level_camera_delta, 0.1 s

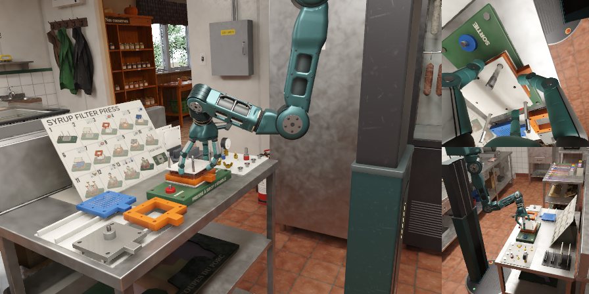R -67 358 1046, -2 100 2, 0 2 -100, 92, tips 0 -68 152, 11 7 150, -71 41 151. Base. Camera 435, -1 27 96, 100 4 0

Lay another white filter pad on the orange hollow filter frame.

R500509500500500500485t499522501i491505497m522475505
